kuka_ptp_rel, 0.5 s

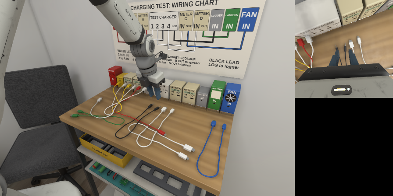R joints 44 28 108 -6 30 17, 457 -399 77, 15 -21 -97, -83 -55 -1, 30. Torso joints 426. Base. Camera -108 -260 398, 85 -16 -50, -21 -98 -5

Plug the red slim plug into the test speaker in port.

PTP_REL {A1 0.41, A2 1.23, A3 0.55, A4 -0.22, A5 -1.50, A6 0.39}
